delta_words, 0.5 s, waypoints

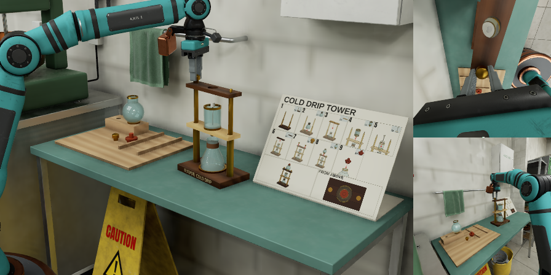R -36 365 1760, 0 100 1, -42 1 -91, 26. Camera 1466, 0 31 95, 100 0 0

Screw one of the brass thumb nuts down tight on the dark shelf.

R left 1 down 1 cw 70 close 26
